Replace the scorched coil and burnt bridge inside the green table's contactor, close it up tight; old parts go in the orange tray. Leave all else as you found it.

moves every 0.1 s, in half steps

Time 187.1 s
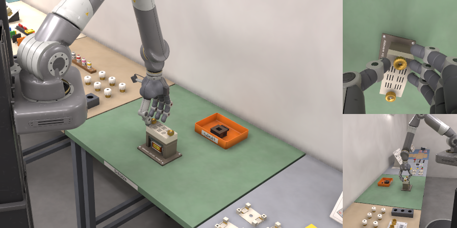C531 R494748649500600500550500587033t500471676i530527678m500527678r470527678e468587620

R503500497500386500500
R502500499500386500500
R501500502500384500500
R502500499500384500500
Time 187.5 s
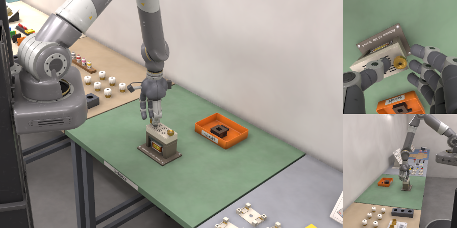C531 R494748649500600500463500593033t500471676i530527678m500527678r470527678e475588614

R502500499500386500500
R500502500500386500500t500502500i500499500m500499500r500499500e528508476
R500504500500384500500t500505498i500498499m500497499r500498499
R500504500500386500500t500505500i500494500m500494500r500493500
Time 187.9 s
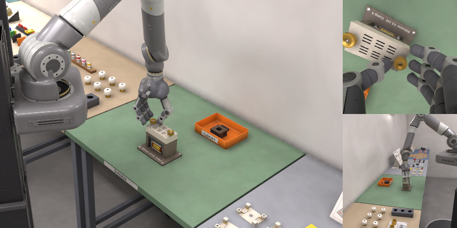C531 R494748649500600500404500529029t500473675i530525678m500526678r470526678e482590608

R501502502500386500500t500505500i500490500r500495500
R500502500500408500500i500496500m500495500r500496500
R500502500500454500500t500504500i500495500m500500499r500495500
Rt500505500
